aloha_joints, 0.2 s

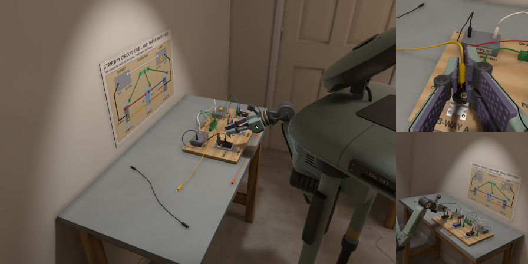R joints 71 38 -39 135 -96 92 -12, 659 -35 114, 62 65 -44, 72 -70 0, 7. Torso joints 618. Base. Camera -180 715 823, 69 -48 -54, -58 -81 -2
[1.237, 0.658, -0.687, 2.349, -1.678, 1.602, -0.209, 0.06, 0.618, 0.000, 0.000, 0.000]

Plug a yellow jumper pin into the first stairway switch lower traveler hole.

[1.252, 0.622, -0.704, 2.346, -1.698, 1.611, -0.246, 0.00, 0.618, 0.000, 0.000, 0.000]
